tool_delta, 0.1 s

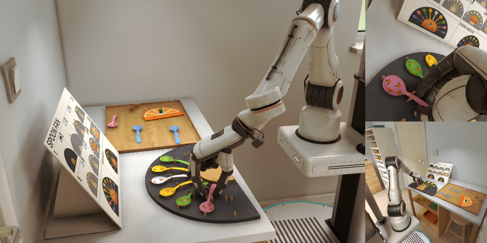R 68 591 892, -1 100 0, -98 -1 18, 14, tips 21 49 177, 34 84 178, 9 85 178, -14 59 82, -31 57 76. Base. Camera 627, -1 39 92, 100 2 0

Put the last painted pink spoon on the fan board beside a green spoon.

R500500493500500500501t500500500i500499500m500500500r500499506l501499504 B500500500
